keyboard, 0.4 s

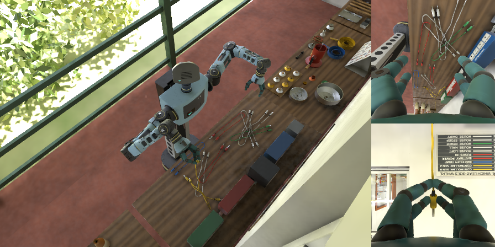R -7 1209 535, 63 47 -62, 70 0 71, 0, tips 19 -5 131, 19 5 132, -19 12 131, -19 -12 131. L 413 1458 1170, -15 97 -21, 82 0 -57, 88, tips 19 52 131, 19 -52 131, -19 -52 131, -19 52 131. Base. Camera 2594, -4 85 53, 100 5 0

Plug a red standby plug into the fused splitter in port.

R> a9 r84 w7 k10 l11
